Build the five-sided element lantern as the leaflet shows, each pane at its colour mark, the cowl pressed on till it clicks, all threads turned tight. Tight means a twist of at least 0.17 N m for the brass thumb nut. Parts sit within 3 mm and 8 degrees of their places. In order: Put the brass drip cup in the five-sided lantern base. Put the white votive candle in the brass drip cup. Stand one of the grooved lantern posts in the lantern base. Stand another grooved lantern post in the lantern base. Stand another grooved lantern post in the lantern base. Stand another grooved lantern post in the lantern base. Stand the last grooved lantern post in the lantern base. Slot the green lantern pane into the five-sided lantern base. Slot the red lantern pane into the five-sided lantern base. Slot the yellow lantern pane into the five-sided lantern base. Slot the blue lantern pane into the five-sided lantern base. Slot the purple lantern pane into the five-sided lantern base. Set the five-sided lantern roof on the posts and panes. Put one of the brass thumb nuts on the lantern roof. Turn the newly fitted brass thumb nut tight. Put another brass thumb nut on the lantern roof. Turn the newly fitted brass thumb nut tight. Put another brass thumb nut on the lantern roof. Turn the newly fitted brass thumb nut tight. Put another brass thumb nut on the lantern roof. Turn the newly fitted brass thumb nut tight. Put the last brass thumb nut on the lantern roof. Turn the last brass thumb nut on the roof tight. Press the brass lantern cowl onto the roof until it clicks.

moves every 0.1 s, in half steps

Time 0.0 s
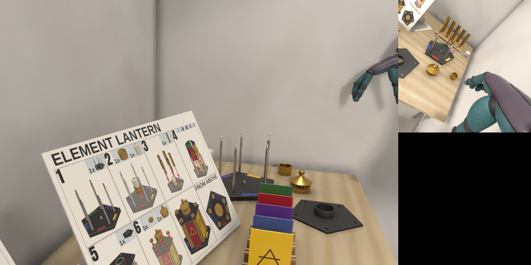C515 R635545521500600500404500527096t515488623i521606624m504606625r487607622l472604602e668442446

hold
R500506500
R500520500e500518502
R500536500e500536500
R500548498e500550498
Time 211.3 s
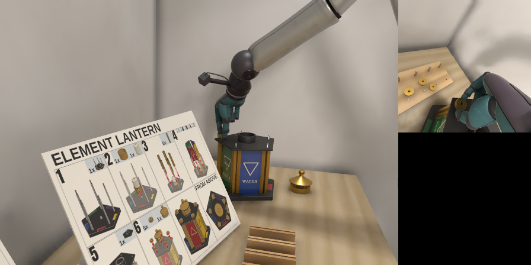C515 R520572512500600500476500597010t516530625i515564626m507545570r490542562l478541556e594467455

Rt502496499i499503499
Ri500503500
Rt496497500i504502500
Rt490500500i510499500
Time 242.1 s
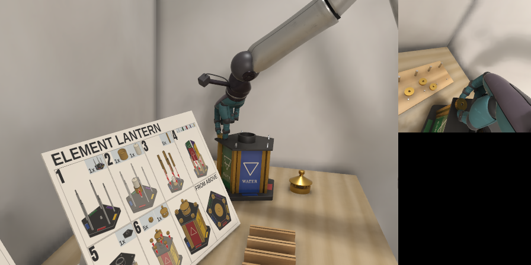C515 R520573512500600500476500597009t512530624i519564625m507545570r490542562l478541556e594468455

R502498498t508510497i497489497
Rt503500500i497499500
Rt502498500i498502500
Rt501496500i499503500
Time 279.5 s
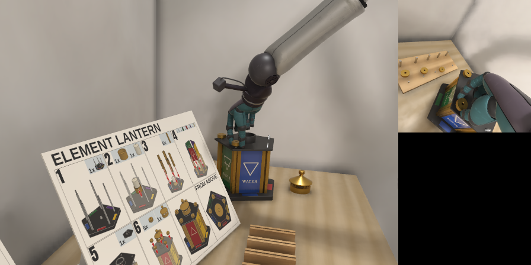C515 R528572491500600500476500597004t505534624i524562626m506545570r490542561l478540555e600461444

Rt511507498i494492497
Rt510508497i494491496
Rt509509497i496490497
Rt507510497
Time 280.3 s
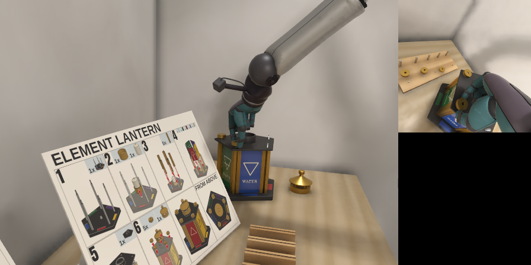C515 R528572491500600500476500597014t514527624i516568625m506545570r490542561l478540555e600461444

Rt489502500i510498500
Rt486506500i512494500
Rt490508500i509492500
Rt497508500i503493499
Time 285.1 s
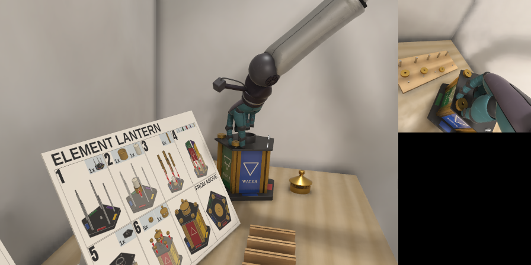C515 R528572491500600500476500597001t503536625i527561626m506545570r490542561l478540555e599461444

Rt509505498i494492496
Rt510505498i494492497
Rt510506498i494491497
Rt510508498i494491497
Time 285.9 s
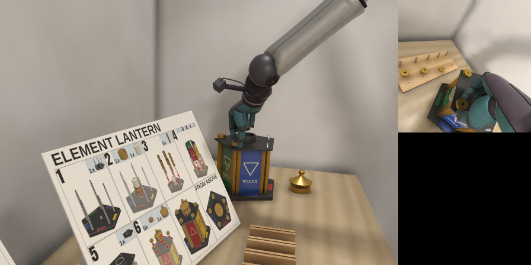C515 R528572491500600500476500597011t514529624i515566625m506545570r490542561l478540555e599461444

Ri500503500
Rt496498500i504502500
Rt490501500i509499500
Rt487505500i513495500
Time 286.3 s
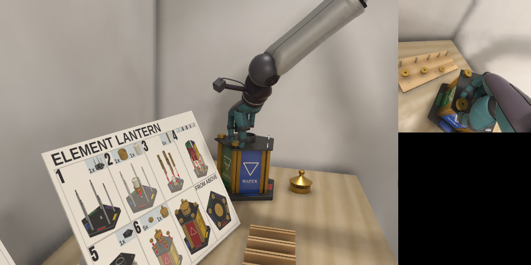C515 R528572491500600500476500597013t507528624i522567625m506545570r490542561l478540555e599461444

Rt488507500i511493500
Rt495508500i504492499
Rt503509500i497491499
Rt508510499i494490497
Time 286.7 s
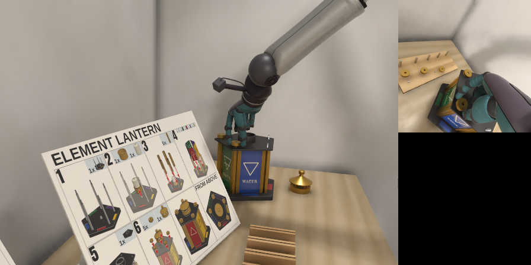C515 R528572491500600500476500597000t501537624i529560625m506545570r490542561l478540555e599461444

Rt510506500i495491498
Ri496492498
Rt509505499i496492497
Rt509505499i494492497
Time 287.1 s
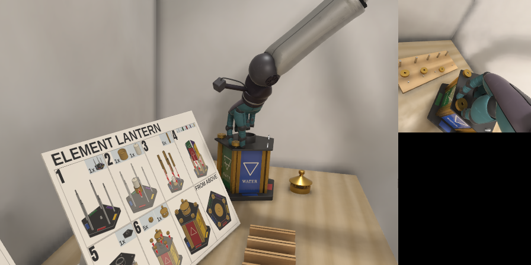C515 R528572491500600500476500597002t503536624i527561626m506545570r490542561l478540555e599461444

Rt510505498i494492496
Rt511506498i494492497
Ri494491497
Rt510508498i495491497
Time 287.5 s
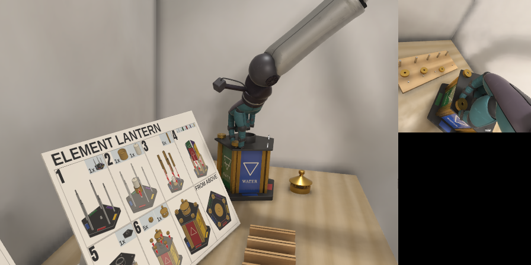C515 R528572491500600500476500597007t509532624i519564626m506545570r490542561l478540555e599461444

Rt509509497i496490497
Rt504500499i497499499
Rt502497499i499502499
Rt501496500i500503500
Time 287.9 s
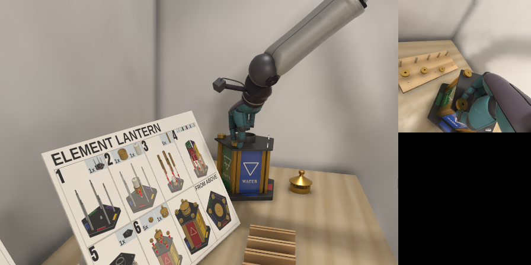C515 R528572491500600500476500597011t513529624i515566625m506545570r490542561l478540555e599461444

Rt499497500i503502500
Rt493500500i508500500
Rt488504500i512496500
Rt487507500i512493500
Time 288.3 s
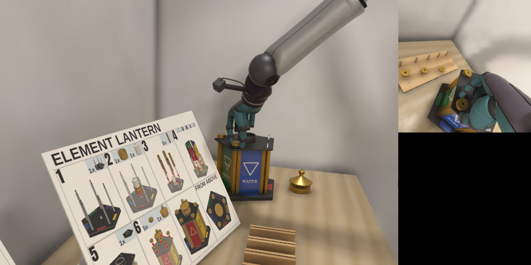C515 R528572491500600500476500597011t504529624i526566626m506545570r490542561l478540555e599461444

Rt492508500i506493499
Rt500508500i500492499
Rt506510499i495491498
Rt508510499i494489497
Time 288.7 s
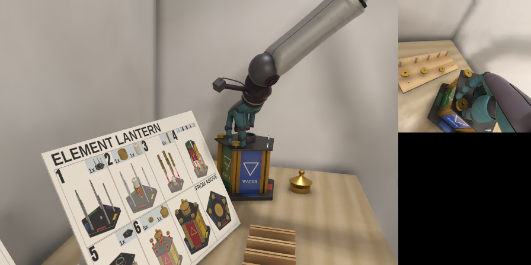C515 R528572491500600500476500597000t501537624i529560625m506545570r490542561l478540555e599461444

Rt509505500i495492498
hold
Rt509505499i495493497
Rt510505498i494492496
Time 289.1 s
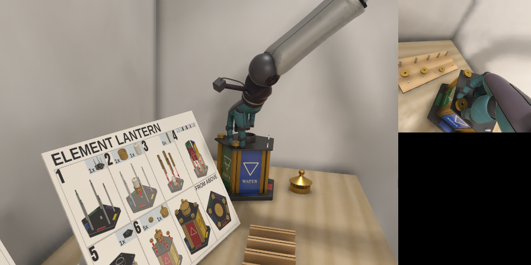C515 R528572491500600500476500597003t504535625i525562626m506545570r490542561l478540555e599461444

Rt511506498i494492497
Rt511507498i494491497
Ri495491497
Rt509509497i496490497
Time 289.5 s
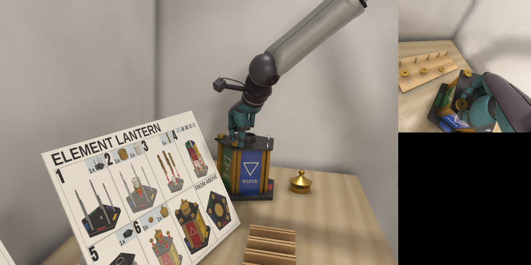C515 R528572491500600500476500597008t510532625i518565626m506545570r490542561l478540555e599461444

Rt508510497
Rt503498499i498501499
Rt502496499i499503499
Rt500496499i501503499
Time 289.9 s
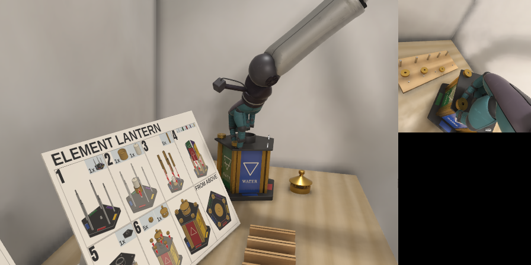C515 R528572491500600500476500597013t514528624i515567625m506545570r490542561l478540555e599461444

Rt495498500i505501500
Rt489502500i510498500
Rt487506500i513494500
Rt490508500i509493500
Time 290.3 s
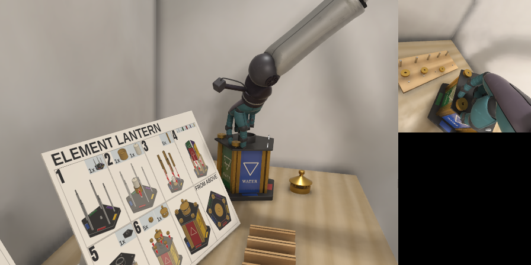C515 R528572491500600500476500597009t501530624i528564625m506545570r490542561l478540555e599461444

Rt497508500i503493499
Rt504509500i497491499
Rt508510499i494490498
Rt509506500i495492498
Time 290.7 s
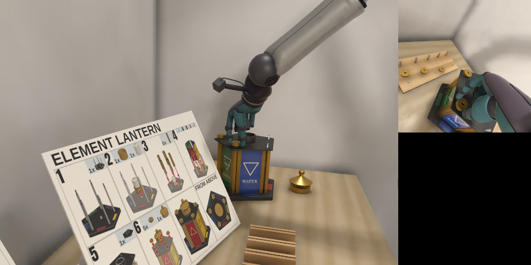C515 R528572491500600500476500597000t502537624i527560626m506545570r490542561l478540555e599461444

hold
Rt509505499i495492497
Rt510505499i495493497
Rt510505498i494493497
Rt511507498i494492497
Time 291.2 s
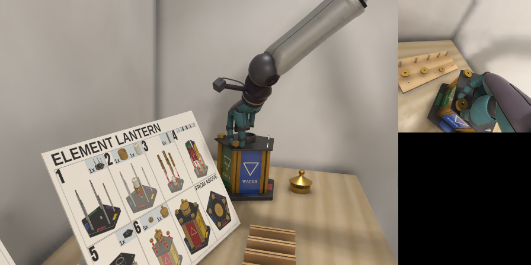C515 R528572491500600500476500597005t505534625i524563626m506545570r490542561l478540555e599461444

Rt510507497i494491496
Rt509509497i495490497
Rt508510497
Rt503499500i498500500
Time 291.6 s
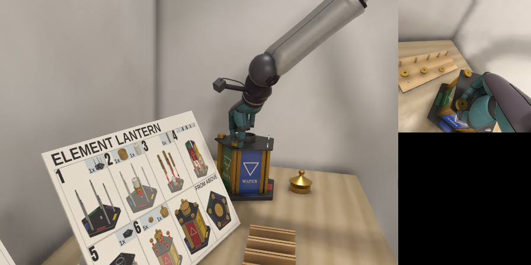C515 R528572491500600500476500597009t512531624i516565626m506545570r490542561l478540555e599461444

Rt502497500i500502500
Rt501496499i500503499
Rt498497499i503502499
R502500500t491500500i508499500
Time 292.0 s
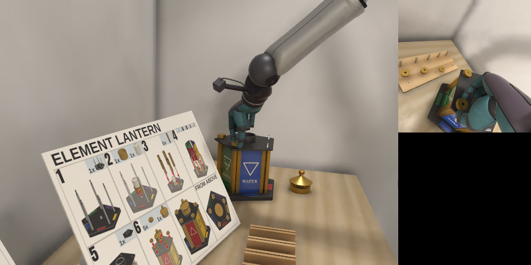C515 R528572491500600500476500597014t513527624i516568625m506545570r490542561l478540555e599461444

Rt487504500i512496500
Rt488507500i512493500
Rt494508500i506493499
Rt502509500i499492499
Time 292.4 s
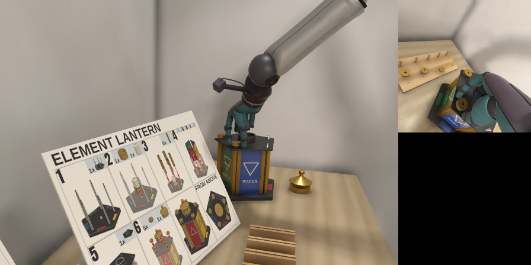C515 R528573491500600500476500597005t499533624i530561625m506545570r490542561l478540555e599461444

Rt508510499i495490498
Rt508509499i494490498
Rt508505500i495492498
Rt508505499i495493497
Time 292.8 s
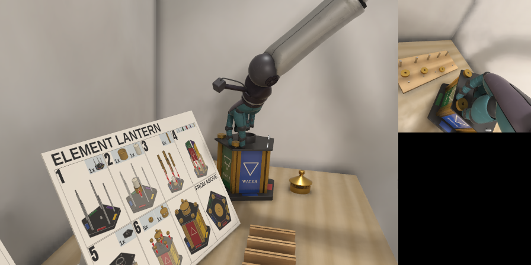C515 R528572491500600500476500597001t502536624i527560626m506545570r490542561l478540555e599461444

Rt509505499i495493497
Rt510506499i495493497
Rt510506498i494492497
Rt510507498i494492497
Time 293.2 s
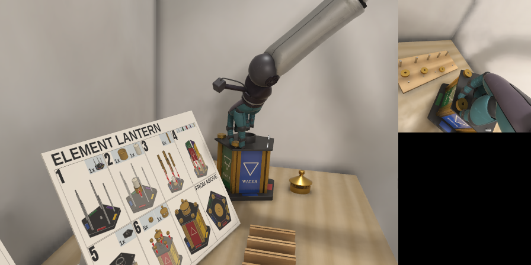C515 R528572491500600500476500597006t506533625i523563626m506545570r490542561l478540555e599461444

Rt510508497i495491497
Rt509510497i496490497
hold
Rt502498499i499501499
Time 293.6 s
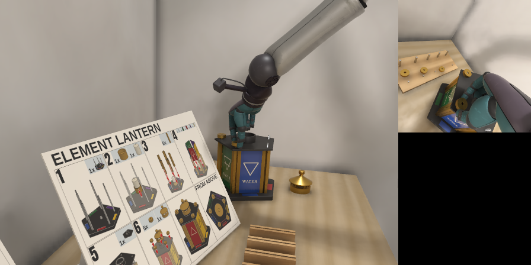C515 R528573491500600500476500597009t514531625i515564626m506545570r490542561l478540555e599461444

Rt501496499i500504499
Rt499496500i502504500
Rt494499500i506501500
Rt488503500i511497500
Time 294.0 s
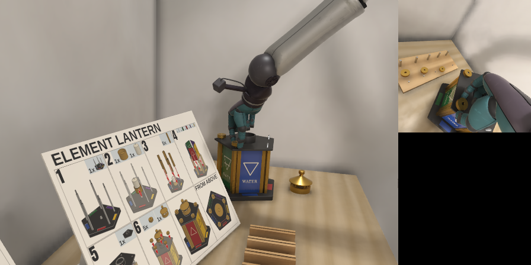C515 R528573491500600500476500597015t512527624i518568625m506545570r490542561l478540555e599461444

Rt486507500i512493500
Rt491508500i508493500
Rt499508500i502492499
Rt506510499i496491498
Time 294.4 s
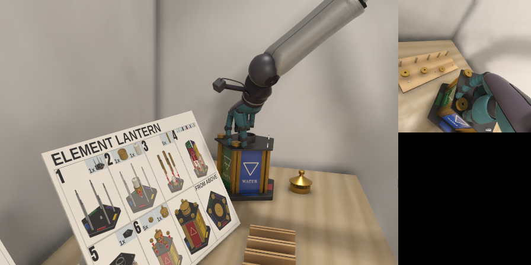C515 R528573491500600500476500597003t499535624i530560625m506545570r490542561l478540555e599461444

Rt508510499i494490497
Rt509505500i495492498
Ri496493498
Rt509505499i495493497
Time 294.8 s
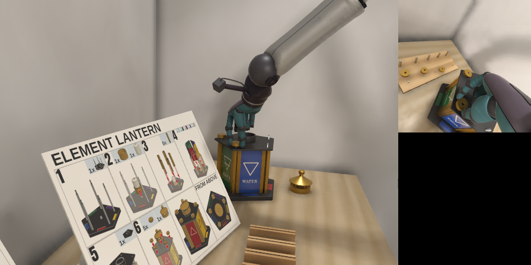C515 R528572491500600500476500597001t503536625i527560626m506545570r490542561l478540555e599461444

Rt509505498i494493497
Rt510506498i494492497
Rt510507498i494492497
Rt510508498i495491497
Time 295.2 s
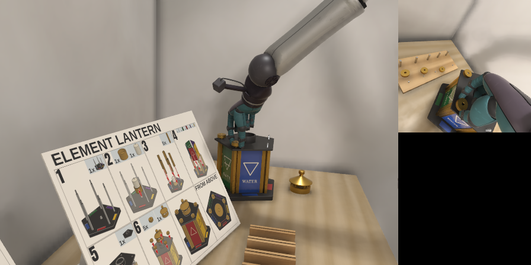C515 R528573491500600500476500597007t508532625i521564626m506545570r490542561l478540555e599461444

Rt510509497i496490497
Rt508510497i498490497
Rt503499499i498500499
Rt501496499i499503499
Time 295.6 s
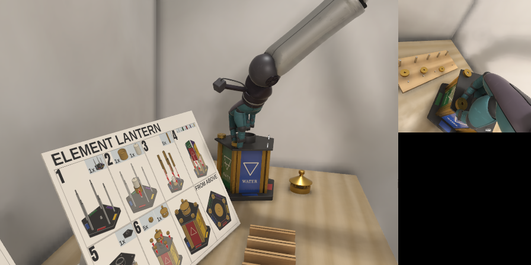C515 R528573491500600500476500597010t514530625i515565625m506545570r490542561l478540555e599461444

Ri500504500
Rt496498500i504502500
Rt490501500i510499500
Rt486505500i513495500
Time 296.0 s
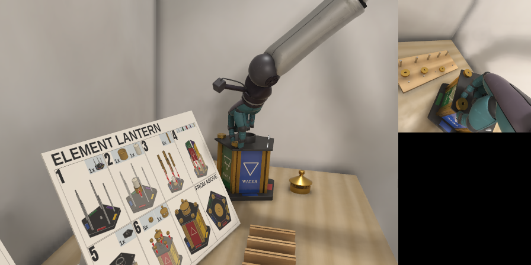C515 R528573491500600500476500597014t509527624i520568625m506545570r490542561l478540555e599461444

Rt488507500i511493500
Rt496508500i504493500
Rt504510500i498491499
Rt508511499i494490497
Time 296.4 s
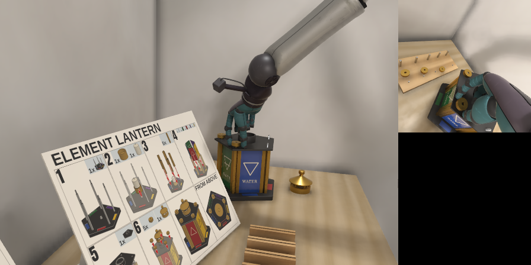C515 R528573491500600500476500597001t500536624i529560625m506545570r490542561l478540555e599461444

Rt509506500i495492498
Ri495493498
Rt509505499
Rt509505499i495493497
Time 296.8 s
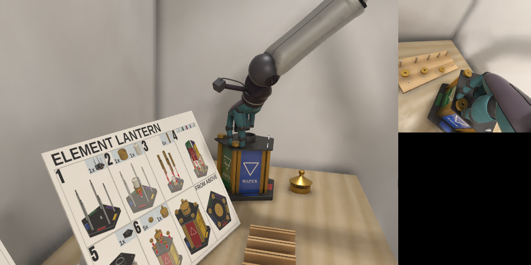C515 R528572491500600500476500597002t503536625i526561626m506545570r490542561l478540555e599461444

Rt509506498i494492496
Rt510506498i494492497
Rt510508497i494491497
Rt510509497i495491497
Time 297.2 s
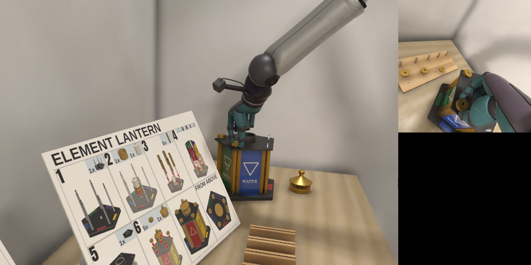C515 R528573491500600500476500597007t508532625i521564626m506545570r490542561l478540555e599461444

Rt509510497
Rt504500499i498499499
Rt502498499i499502499
Rt501496500i500504500
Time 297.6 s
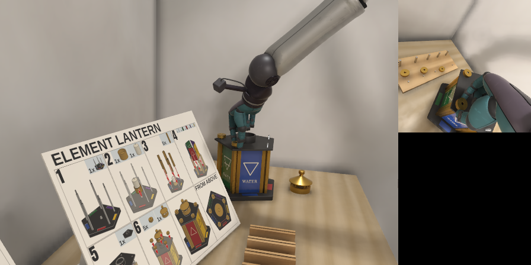C515 R528573491500600500476500597011t514529624i515566625m506545570r490542561l478540555e599461444

Rt498497500i502503500
Rt492500500i507500500
Rt487504500i511496500
Rt487507500i512493500
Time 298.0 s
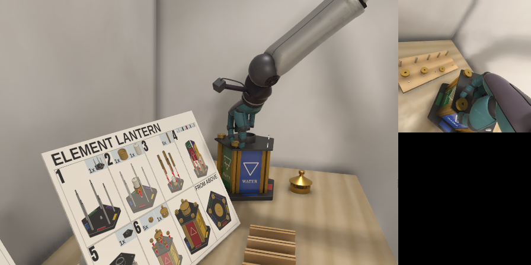C515 R528573491500600500476500597013t506528624i523567625m506545570r490542561l478540555e599461444

Rt493508500i507493500
Rt501509500i501492499
Rt507510499i496491498
Rt508510499i494490497
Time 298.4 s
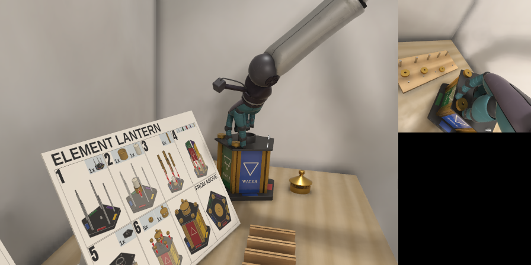C515 R528573491500600500476500597000t501537624i529559625m506545570r490542561l478540555e599461444

Rt508505500i495492498
Rt508504499i495493497
Rt509505499i495493497
Rt510505498i495493497
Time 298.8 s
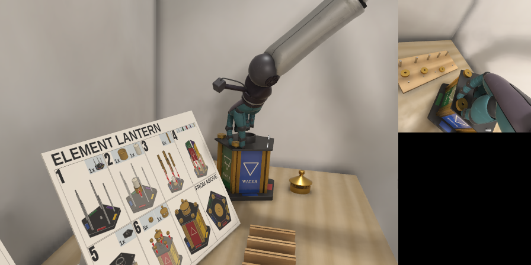C515 R528573491500600500476500597003t504535624i526561626m506545570r490542561l478540555e599461444

Rt510506498i494492497
Rt510507498i494492497
Rt510508498i494491497
Rt509510497
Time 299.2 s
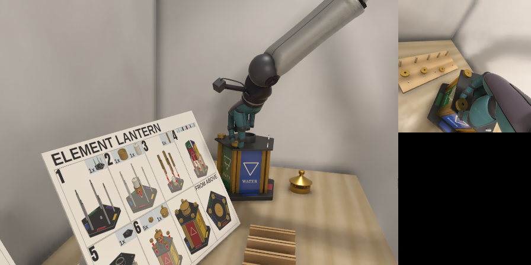C515 R528573491500600500476500597008t509531625i520564626m506545570r490542561l478540555e599461444

Ri498490497
Rt502499499i498501499
Rt501496499i499504499
Ri501504500
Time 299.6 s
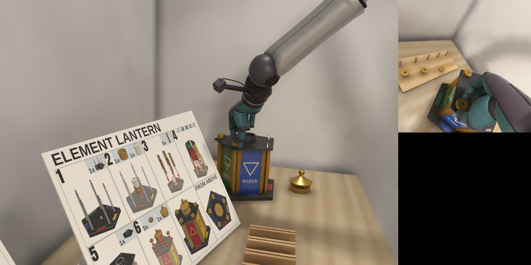C515 R528573491500600500476500597011t513529624i515566625m506545570r490542561l478540555e599461444

Rt495498500i505501500
Rt489502500i510498500
Rt487506500i513494500
Rt491508500i510493500
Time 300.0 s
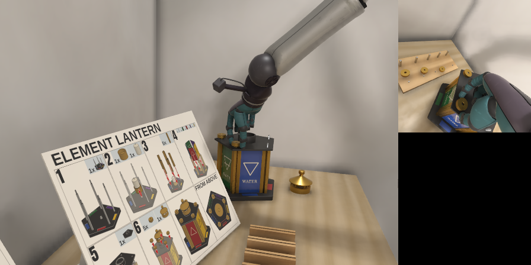C515 R528573491500600500476500597011t503529624i526566625m506545570r490542561l478540555e599461444

Rt497508500i503492499
Rt504509500i497491499
Rt508510499i494490498
Rt509506500i495492498
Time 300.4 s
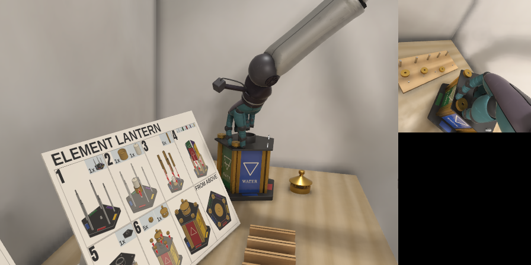C515 R528573491500600500476500597000t502537624i528559626m506545570r490542561l478540555e599461444

Ri495493497
Rt509505499i495493497
Rt509505498i494493497
Rt510506498i494492497
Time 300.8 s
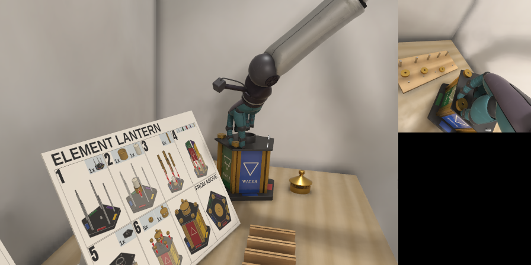C515 R528572491500600500476500597004t505534625i525562626m506545570r490542561l478540555e599461444

Rt510507498i494492497
Rt510508497i495491496
Rt509509497i496490497
Rt508510497
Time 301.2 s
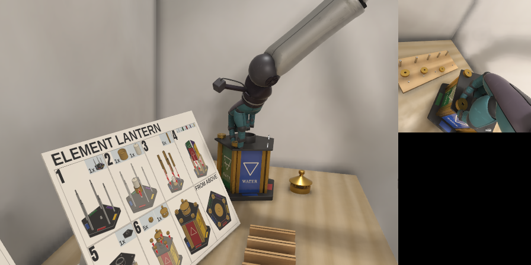C515 R528573491500600500476500597009t512531625i517564625m506545570r490542561l478540555e599461444

Rt503500500i498500500
Rt501497499i499503499
Rt500496499i499504499
Rt497498500i503502500
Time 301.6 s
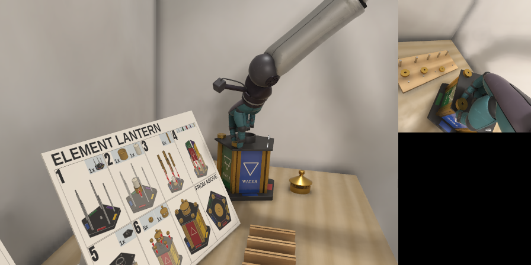C515 R528573491500600500476500597013t514528624i515567625m506545570r490542561l478540555e599461444

R502500500t491501500i508499500
Rt487505500i512495500
Rt488507500i512493500
Rt494508500i506493500
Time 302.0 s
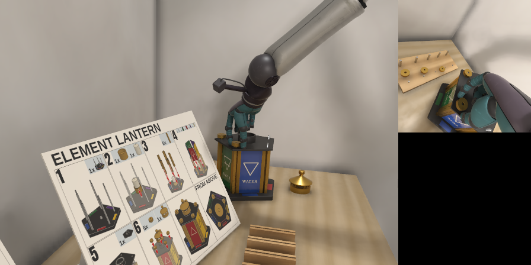C515 R528573491500600500476500597008t501531624i528564625m506545570r490542561l478540555e599461444

Rt502509500i499492499
Rt508510499i495490498
Rt509510499i494490497
Rt509505500i495492498
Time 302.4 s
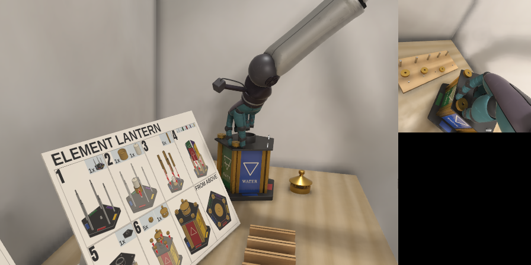C515 R528573491500600500476500597000t501538624i528559626m506545570r490542561l478540555e599461444

Rt509504499i495493497
Rt510505499i495493497
Rt510506498i494493497
Rt510506498i494492497
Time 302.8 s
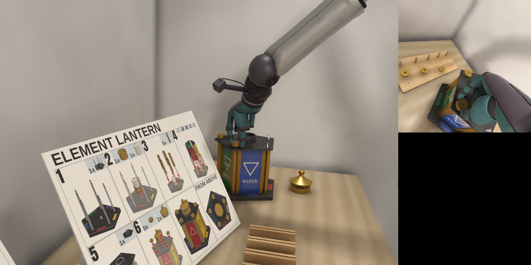C515 R528573491500600500476500597004t505534624i524562626m506545570r490542561l478540555e599461444

Rt510507498i494492497
Rt510508497i495491496
Rt509510497i496490497
Ri498490497
